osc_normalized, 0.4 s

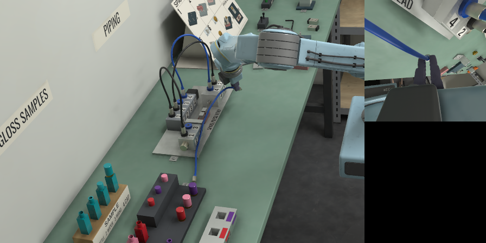R 544 -41 882, 6 -40 -92, 72 -62 31, 8. Base. Camera -4 1584 1901, 35 -76 -55, -93 -33 -15

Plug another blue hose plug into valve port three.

[0.203, 0.340, 0.072, 0.247, -0.268, -0.261, 1.00, 0.000, 0.000, 0.000]
